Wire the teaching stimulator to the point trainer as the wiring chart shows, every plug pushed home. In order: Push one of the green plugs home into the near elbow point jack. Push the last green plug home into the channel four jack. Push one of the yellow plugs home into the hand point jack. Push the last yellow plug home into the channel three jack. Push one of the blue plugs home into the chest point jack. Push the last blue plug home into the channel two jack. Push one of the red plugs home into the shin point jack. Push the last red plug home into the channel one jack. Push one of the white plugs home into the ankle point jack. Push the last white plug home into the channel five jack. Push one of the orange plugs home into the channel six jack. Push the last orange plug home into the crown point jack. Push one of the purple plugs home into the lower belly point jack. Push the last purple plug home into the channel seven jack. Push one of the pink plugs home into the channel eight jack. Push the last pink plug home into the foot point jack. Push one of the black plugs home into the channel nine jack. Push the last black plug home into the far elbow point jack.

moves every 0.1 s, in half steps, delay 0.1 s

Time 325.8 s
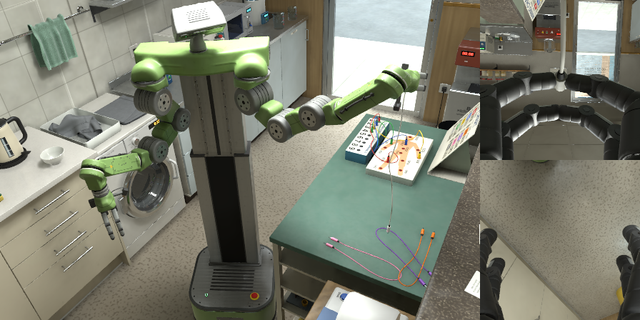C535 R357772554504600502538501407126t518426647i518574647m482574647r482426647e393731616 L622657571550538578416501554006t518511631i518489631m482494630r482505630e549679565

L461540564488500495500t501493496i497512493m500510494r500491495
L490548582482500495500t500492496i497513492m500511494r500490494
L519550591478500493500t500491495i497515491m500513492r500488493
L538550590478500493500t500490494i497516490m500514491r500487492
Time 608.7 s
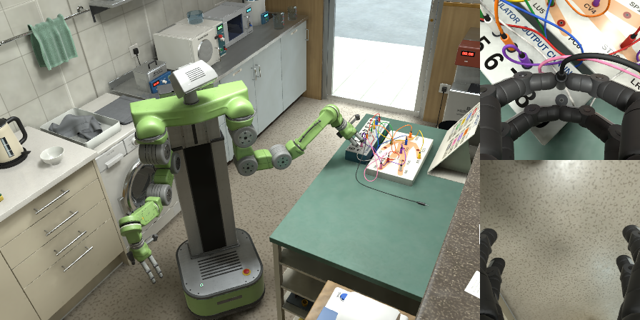C535 R374838552503600504570500428126t518426647i518574647m482574647r482426647e386797623 L627798697564576512520499402006t518512630i518489631m482494630r482506629e525795674

hold
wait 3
L498498498
hold
hold
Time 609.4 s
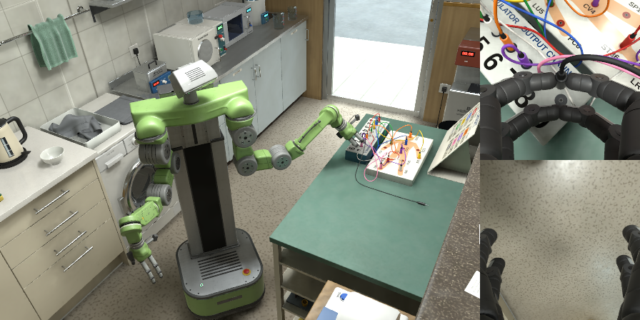C535 R374838552503600503569500428126t518426647i518574647m482574647r482426647e386797623 L627798696565575512519500402006t518512631i518489631m482494630r482506629e525795674

hold
L490508500t500496498i500506497m500505498r500496498
L484518499t500497498i500505497m500504498r500497498
L484522499m500503498
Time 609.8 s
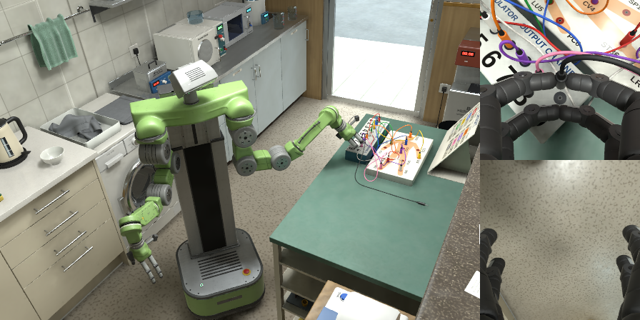C535 R374838552503600503569500428126t518426647i518574647m482574647r482426647e386797623 L625800696565575512519500402007t518512631i518489631m482494630r482506630e523797673

L488522499502500500500i500504498r500498499
L492516500t500498499m500502499r500498499
hold
hold
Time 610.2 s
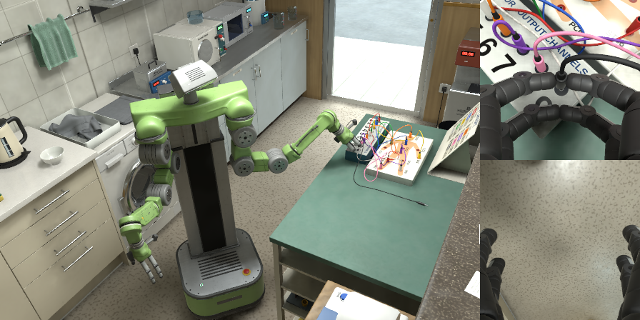C535 R374838552503600503569500428126t518426647i518574647m482574647r482426647e386797623 L624804695564575513519501402007t518512631i518489631m482494630r482506630e521799673

hold
L500500500
L500502498
L498506500
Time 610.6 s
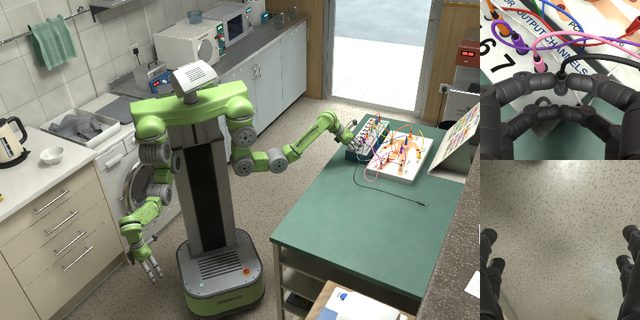C535 R374838552503600503569500428126t518426647i518574647m482574647r482426647e386797623 L624804695564575513519501402007t518512631i518489631m482494630r482506630e521799672

L498510502498500502500
L496506502498500508500
L494500500497502516500
L494498500495502520500
